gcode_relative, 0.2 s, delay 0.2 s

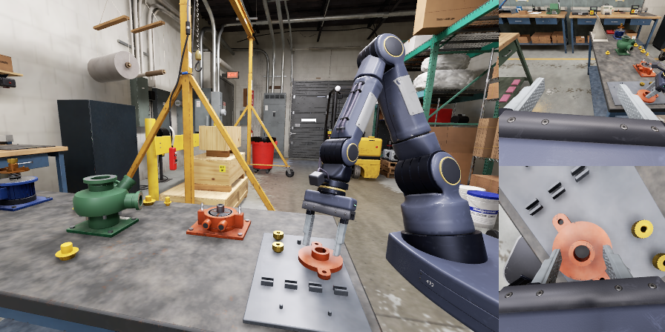R 367 -198 875, 26 18 -95, 56 -83 0, 62. L 273 299 1201, 84 -48 -24, -51 -86 -7, 110. Base. Camera 682 234 1145, -30 -94 -17, -95 30 2

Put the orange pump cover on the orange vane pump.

G4 P0
